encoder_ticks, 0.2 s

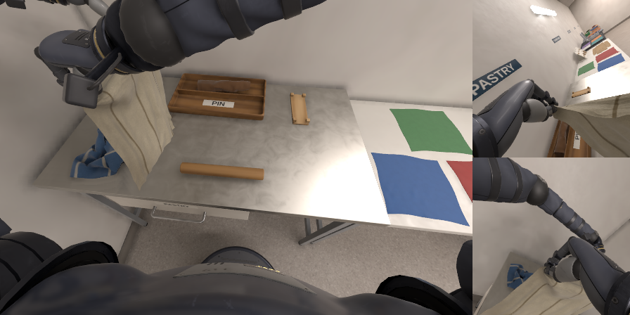R joints 132 -5 -108 99 48 -8 87, 356 301 1254, 9 48 -87, 15 86 49, 0, tips 15 40 125, 20 49 125, 8 48 126, -12 47 122, -27 49 110. L joints 122 58 -124 69 -9 62 104, 610 302 1255, 22 -45 -86, -35 79 -50, 0, tips 17 -49 123, 23 -57 127, 3 -43 124, -13 -47 122, -27 -49 110. Torso joints 768. Base. Head 6 57. Camera 118 7 1466, 54 5 -84, 10 -100 0
3547,1987,820,3178,2589,1952,3042,0,15,40,125,20,49,125,8,48,126,-12,47,122,-27,49,110,3441,2707,639,2838,1942,2750,3226,0,17,-49,123,23,-57,127,3,-43,124,-13,-47,122,-27,-49,110,768,0,0,2048,2112,2700

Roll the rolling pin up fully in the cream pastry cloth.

3511,1976,839,3170,2585,1925,3018,0,19,71,110,19,32,117,5,38,120,-12,48,122,-28,49,110,3432,2719,638,2836,1942,2758,3212,0,19,-72,109,19,-34,117,5,-39,120,-13,-46,122,-27,-50,110,769,0,0,2048,2112,2699
